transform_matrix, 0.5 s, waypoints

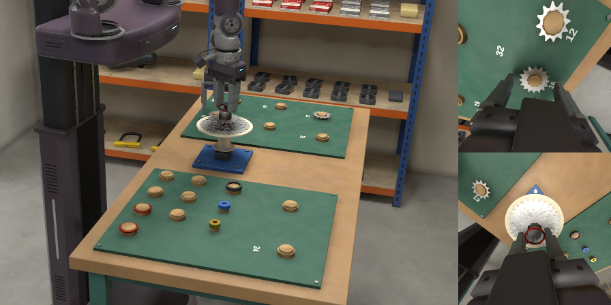R 342 -22 159, 1 0 -100, 91 -42 1, 41. L 233 245 39, 1 0 -100, -95 -31 -1, 83. Base. Camera 863 -1600 793, -28 86 -42, 95 32 4
right matrix: 0.425 0.905 0.007 0.342 0.905 -0.425 0.000 -0.022 0.003 0.006 -1.000 0.159; gripper: 0.041
left matrix: 0.311 -0.950 0.011 0.233 -0.950 -0.311 0.001 0.245 0.002 -0.011 -1.000 0.039; gripper: 0.083
base: 0.000 0.000 0.000

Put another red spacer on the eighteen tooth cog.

right matrix: 0.425 0.905 0.007 0.343 0.905 -0.425 -0.001 -0.022 0.002 0.006 -1.000 0.149; gripper: 0.030
left matrix: 0.311 -0.950 0.011 0.232 -0.950 -0.311 0.001 0.247 0.003 -0.010 -1.000 0.029
